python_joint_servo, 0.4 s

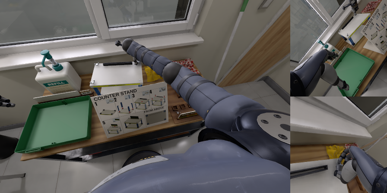R joints 66 6 -56 38 15 -81 81, 739 -202 196, 0 1 -100, 61 -80 -1, 2, tips 17 33 107, 19 56 107, 7 45 63, -10 43 56, -22 42 51. L joints 86 99 -79 117 102 -60 -13, 422 410 382, 0 0 -100, -86 50 0, 96, tips 15 12 123, 21 -104 125, 4 -106 125, -13 -107 121, -28 -104 102. Torso joints 797. Base. Head -20 57. Camera 117 -24 736, 51 -19 -84, -34 -94 0
right.servo_j([1.152, 0.109, -0.975, 0.658, 0.267, -1.416, 1.411])
right.gripper.move(0.002)
right.move_thumb(0.017, 0.033, 0.107)
right.move_index(0.019, 0.056, 0.107)
right.move_middle(0.007, 0.045, 0.063)
right.move_ring(-0.010, 0.043, 0.056)
right.move_little(-0.022, 0.042, 0.051)
left.servo_j([1.496, 1.724, -1.374, 2.043, 1.776, -1.043, -0.234])
left.gripper.move(0.096)
left.move_thumb(0.015, 0.012, 0.123)
left.move_index(0.021, -0.104, 0.125)
left.move_middle(0.004, -0.106, 0.125)
left.move_ring(-0.013, -0.107, 0.121)
left.move_little(-0.028, -0.104, 0.102)
torso.move(0.797)
base.move(0.000, 0.000, 0.000)
head.move(-0.350, 0.994)

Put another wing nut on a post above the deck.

right.servo_j([1.151, 0.112, -0.975, 0.668, 0.267, -1.422, 1.412])
right.gripper.move(0.000)
right.move_thumb(0.018, 0.038, 0.104)
right.move_index(0.020, 0.050, 0.104)
right.move_ring(-0.010, 0.043, 0.055)
right.move_little(-0.021, 0.041, 0.051)
left.gripper.move(0.095)
left.move_index(0.021, -0.106, 0.124)
left.move_ring(-0.012, -0.106, 0.122)
left.move_little(-0.028, -0.105, 0.102)
head.move(-0.349, 0.994)
